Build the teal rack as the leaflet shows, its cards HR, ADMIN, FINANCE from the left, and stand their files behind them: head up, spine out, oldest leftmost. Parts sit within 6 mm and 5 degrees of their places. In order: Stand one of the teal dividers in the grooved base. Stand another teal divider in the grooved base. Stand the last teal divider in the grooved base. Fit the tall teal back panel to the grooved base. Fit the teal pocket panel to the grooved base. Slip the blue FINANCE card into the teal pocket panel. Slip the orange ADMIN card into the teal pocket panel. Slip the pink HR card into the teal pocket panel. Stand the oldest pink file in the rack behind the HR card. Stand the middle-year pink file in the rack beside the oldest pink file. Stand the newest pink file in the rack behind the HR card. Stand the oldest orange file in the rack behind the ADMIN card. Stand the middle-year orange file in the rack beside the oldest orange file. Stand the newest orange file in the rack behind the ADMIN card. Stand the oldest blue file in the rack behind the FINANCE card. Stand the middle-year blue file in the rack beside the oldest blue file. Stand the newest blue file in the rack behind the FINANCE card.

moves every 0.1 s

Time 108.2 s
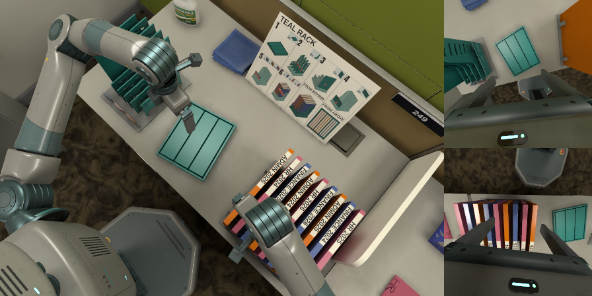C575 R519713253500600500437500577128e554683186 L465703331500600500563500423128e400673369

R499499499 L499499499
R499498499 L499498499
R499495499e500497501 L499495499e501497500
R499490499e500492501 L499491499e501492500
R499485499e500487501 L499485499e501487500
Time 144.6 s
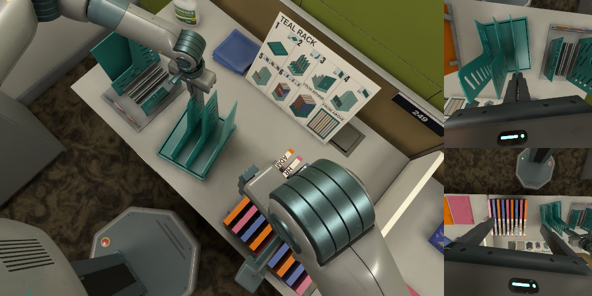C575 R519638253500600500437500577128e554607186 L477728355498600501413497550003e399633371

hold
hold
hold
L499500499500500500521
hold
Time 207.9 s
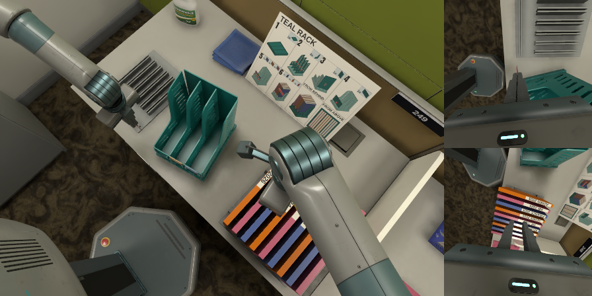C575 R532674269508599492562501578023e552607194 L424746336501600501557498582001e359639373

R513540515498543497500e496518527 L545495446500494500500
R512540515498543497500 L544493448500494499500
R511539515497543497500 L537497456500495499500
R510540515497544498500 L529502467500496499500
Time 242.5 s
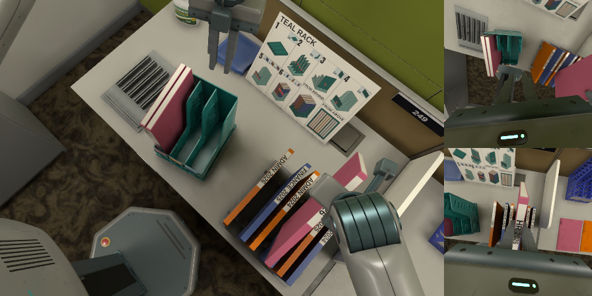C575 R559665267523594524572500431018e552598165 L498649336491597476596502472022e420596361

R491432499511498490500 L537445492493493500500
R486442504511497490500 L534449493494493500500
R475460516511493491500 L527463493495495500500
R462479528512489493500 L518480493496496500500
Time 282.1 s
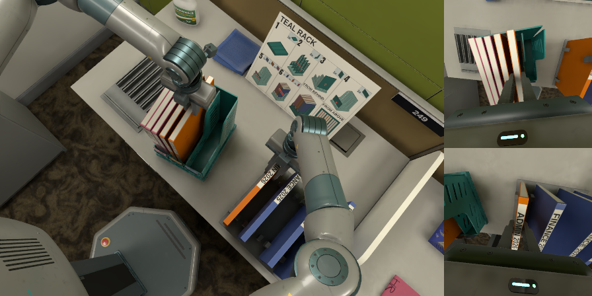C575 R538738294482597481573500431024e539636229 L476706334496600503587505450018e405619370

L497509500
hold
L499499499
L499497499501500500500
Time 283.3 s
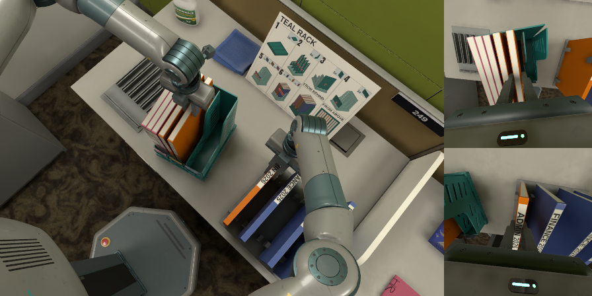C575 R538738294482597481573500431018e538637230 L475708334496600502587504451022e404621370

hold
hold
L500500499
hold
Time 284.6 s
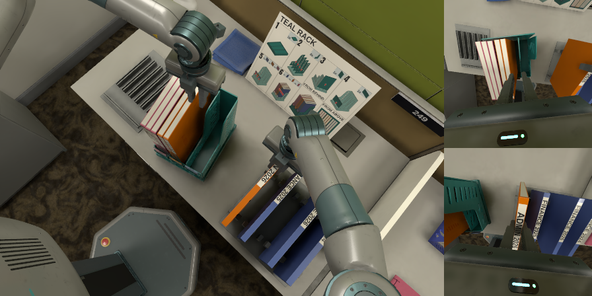C575 R536717293495600494573499431018e546616218 L482688334494600496590503456022e408612369

R495425493513500488500 L535436494492492503500
R494426494513500488500 L534436494492492502500
R494426494512500488500 L534436494492492502500
R493425494512500489500 L534435495492492502500
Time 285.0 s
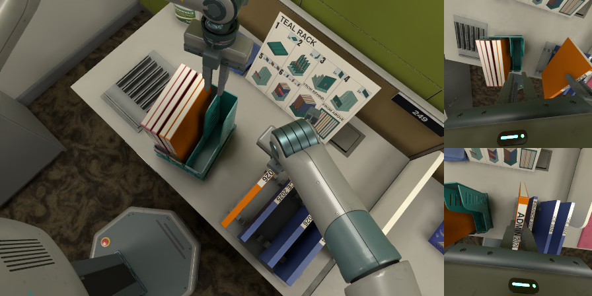C575 R535695292509599508573500431018e548598206 L493670332492599487593503463022e417602364

R494425494512500489500 L534436495492492502500
R494424494512500489500e494457472 L534436494491492501500
R494425494513499489500e492458471 L534437494492491501500
R493427495513499489500e490461474 L533438494492492500500
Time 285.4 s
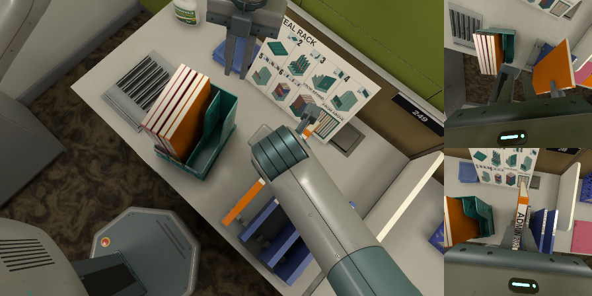C575 R534668290523594524573500431018e546583196 L507646331492596475596501473022e428594356

R492433497513498489500e491468475 L530444495493492500500
R487450501513494490500e495481480 L523460494494494500500
R483468507513489491500e500494484 L516478493496496500500
R478485512514484492500e504506488 L508497493
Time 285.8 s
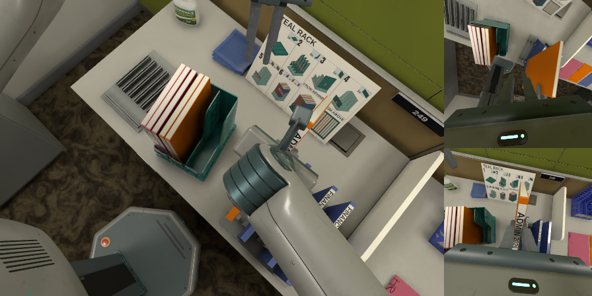C575 R530650290533585541577501436018e544574188 L516631329493594467598500480022e437588347

R476494515514482493500e506513491 L503507494499499500500
R474498516513481493500e508518493 L499508496
R472499515513481493500e509521494
R472499515513481493500e510524494 L497501498
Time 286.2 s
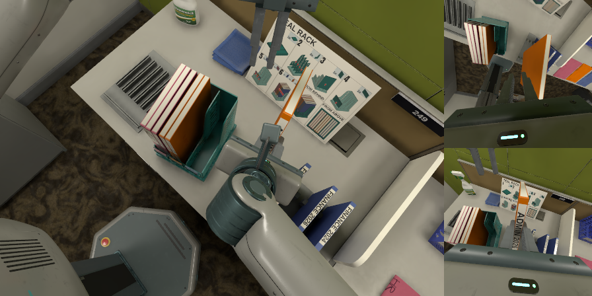C575 R523649296529574560589503454018e547579185 L517633328493594466598500481022e438590347

R472499514514481493500e510527494
R474499513513482494500e509527495
R476499511511484494500e508524496
R482499508508488496500
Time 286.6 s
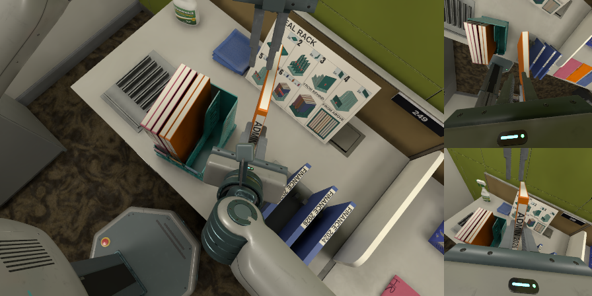C575 R516649300521563575596502472018e550588183 L517633327493594466598500481022e438590347

R487499506506491497500
R492498503
hold
hold
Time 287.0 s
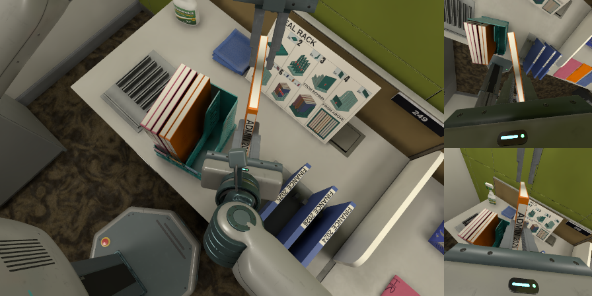C575 R512650302515558580598500481018e551591182 L517633327493594466598500481022e438590347

hold
R498498499502500499500
hold
hold
hold
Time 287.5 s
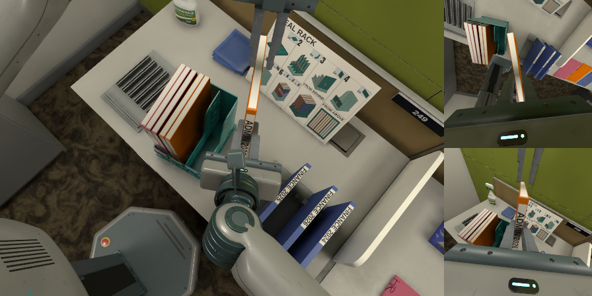C575 R512650302515558580598500482018e551591182 L517633327493594466598500481022e438590347

hold
hold
L497498500
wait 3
R499497500502500500500 L497506497500500500508
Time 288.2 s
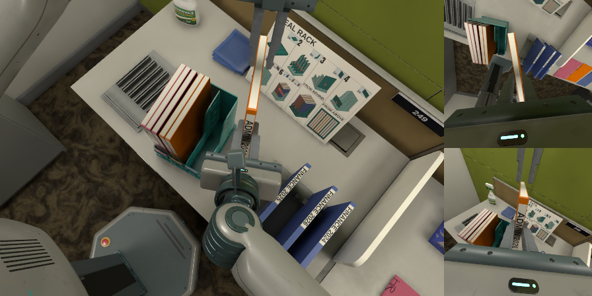C575 R512650302515558580598500482018e551591182 L516633328493594466598500481022e437590347

L496513494
L496517493
L496515493
L497510496
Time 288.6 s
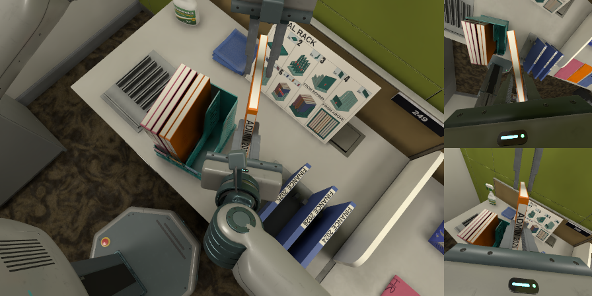C575 R512650302515557581598500482018e551592182 L516638326493594466598500481030e436592349

hold
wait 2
R498498499
hold
L498499499500499499470
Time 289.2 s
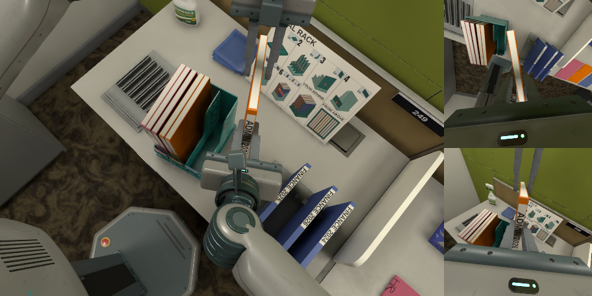C575 R512650302515557581598500482018e551592182 L516639325493594466598500481030e436593350

hold
hold
L498499499500500500500
hold
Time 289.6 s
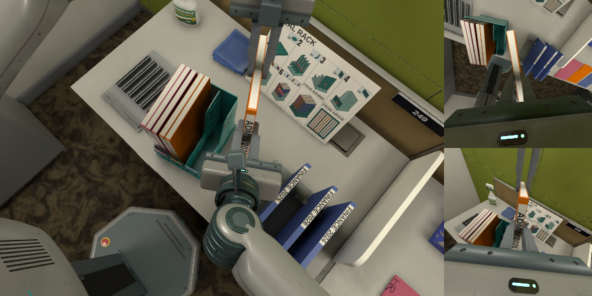C575 R512650302515557581598500482018e551592182 L516639325494594466598500482018e436593350

hold
R499498500500500500514 L498499499
R498498500500500500506
hold
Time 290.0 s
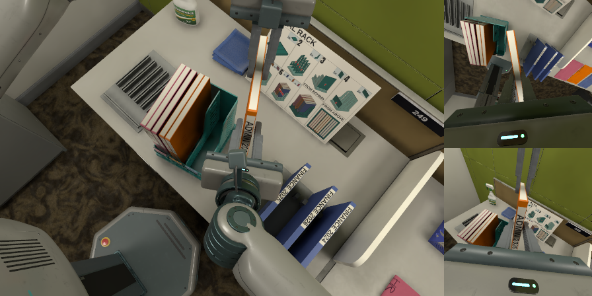C575 R512649302515557580598500482024e551591182 L516640325494594467598500482018e436593350

hold
R498499498
R498495493
R496489485
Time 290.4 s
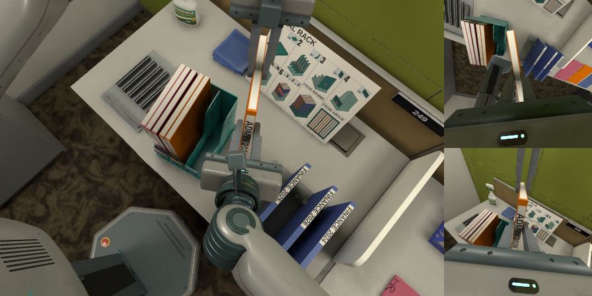C575 R512649301515557581598500482024e551591181 L516640325494594467598500482018e436593350

R493480473e496486476
R492475463e493481466 L497496499
R496480463498501500500 L492494499501502500500
R503492468495503501500 L485490500503504499500
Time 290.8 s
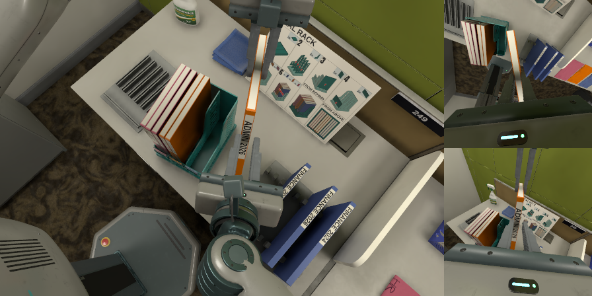C575 R510642290515558580598500481024e550586171 L515639325494595468598500481018e435593350

R517512475490505502500 L473485502507507498500
R529529479485507504500e498497488 L462481505509510497500e472481513
R538542481482508505500e499499494 L451481507511513497500
R542547480480510506500e500500500 L444487508513514496500
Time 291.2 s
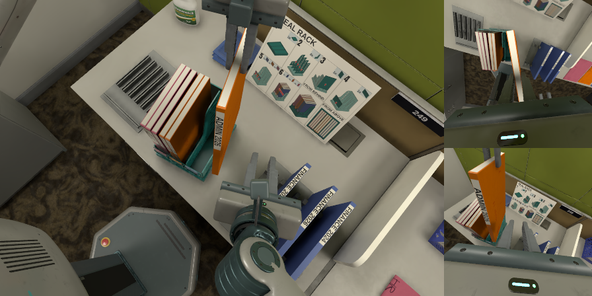C575 R521652283518571568596501474024e549584165 L503634327494598481595500469018e426587354

R544548478479510506500e501502504 L441496507513515495500
R544549477479510506500e502503508 L442505506513515495500
R544549477479510507500e503505511 L447511506510513496500
R544549477479511508500e504508515 L455513506508510497500
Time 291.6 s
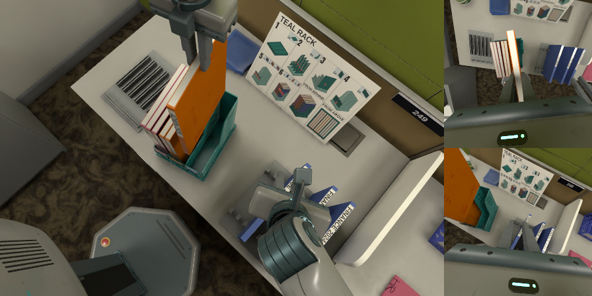C575 R536669276518586547593501463024e549585166 L485637330499600497589500454018e409584362

R544548477480511508500e504510519 L467511506505506498500
R543548477480510509500 L479508505
R543547477481510509500 L488504503
R543547476481510510500
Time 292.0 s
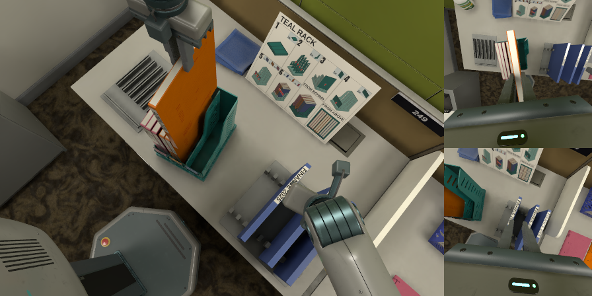C575 R551685269512596524587501452024e551590172 L478640332500600500587500451018e401586366

R542546477481510510500
R542546477482510511500
R541546477482510512500
R541545477483510512500
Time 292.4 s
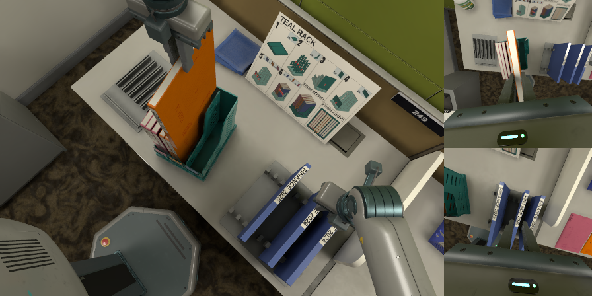C575 R565701261500600502581501442024e553599180 L477640331500600500587500451018e401586366

R540545478483510512500
R539544479484510512500
R532543482486509510500
R524540486489507508500
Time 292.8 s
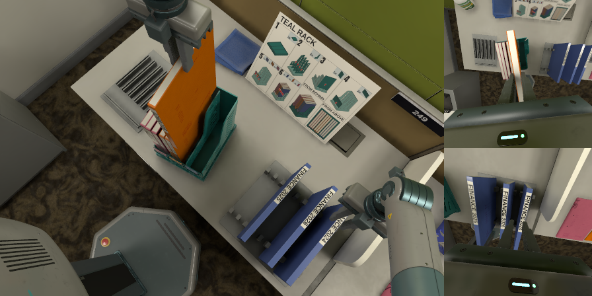C575 R578716255485598485574501433024e553613193 L478640332500600500587500451018e401586366

R514532491
R506523495
R501512497
hold
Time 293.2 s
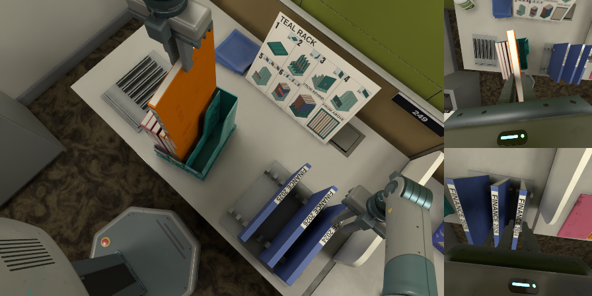C575 R581724253482597481572500431024e552622199 L477640331500600500587500451018e400586366

hold
hold
hold
hold
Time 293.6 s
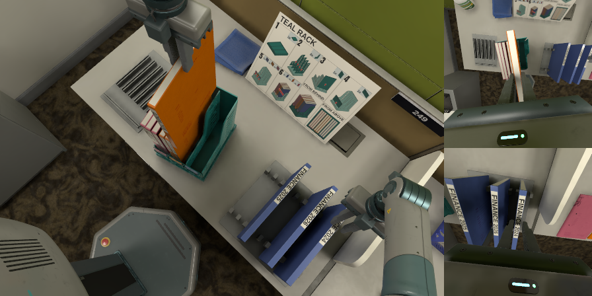C575 R581724253482597481572500431024e552622199 L477640332500600500587500451018e400586366

R499499499
L499497499
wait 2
R499505499 L499506499500501500500
R499513500 L499516499
